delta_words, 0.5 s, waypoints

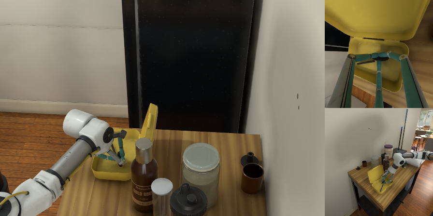R -139 1254 1234, 33 86 40, -40 51 -76, 6, tips 0 -7 198, 6 2 198, -13 8 199. Base. Camera 1288, 0 64 76, 100 0 0

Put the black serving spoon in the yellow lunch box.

R right 0 open 3t500498500i501500500m498501500
